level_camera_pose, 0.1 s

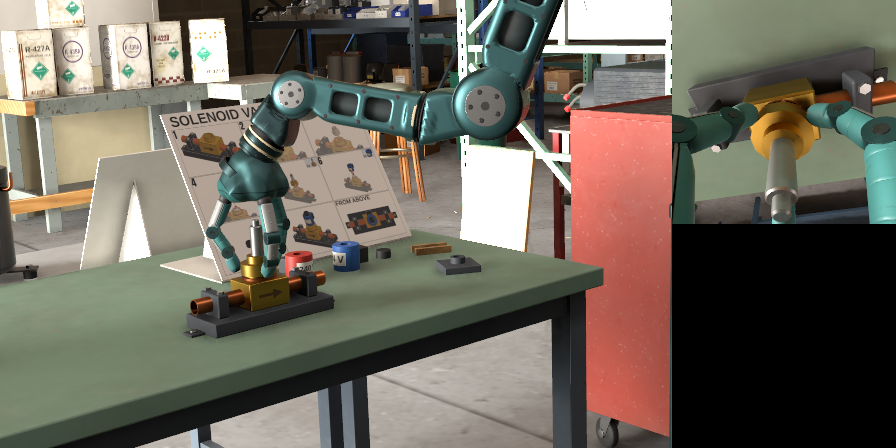R -129 362 1540, 0 100 -1, 100 0 -9, 48, tips 0 -32 152, 26 15 153, -30 17 152. Base. Camera 444, -1 20 98, 100 5 0
R468591635500600499600500491048t500500500i500500500m500500500 B500500500

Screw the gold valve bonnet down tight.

R467591635500600500600500493050t500498500i501500500m499501500
